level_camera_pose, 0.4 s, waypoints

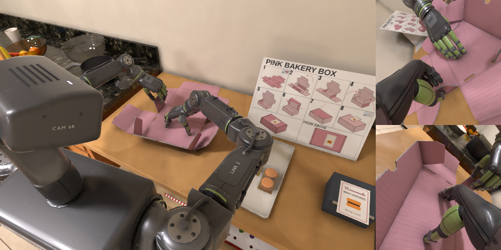R -91 700 705, -2 100 2, -86 -3 50, 96, tips 15 -12 123, 21 104 125, 4 107 125, -13 106 122, -28 104 102. L -186 649 851, 13 98 12, -93 8 37, 18, tips 15 -30 124, 21 -63 126, 4 -62 126, -12 -63 122, -28 -66 109. Base. Camera 714, -5 69 72, 100 7 0
R477675426498600502414497550096t500500500i500500500m500500500r500500500l500500500 L454662463513598512407508537018t500500500i500500500m500500500r500500500l500500500 B500500500

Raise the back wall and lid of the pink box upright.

R478679425499600500413500550088t499505501i500502500m501495502l500499500 L454664463513598512407508537007t501491498i500507499m500504499r500501500l500502500
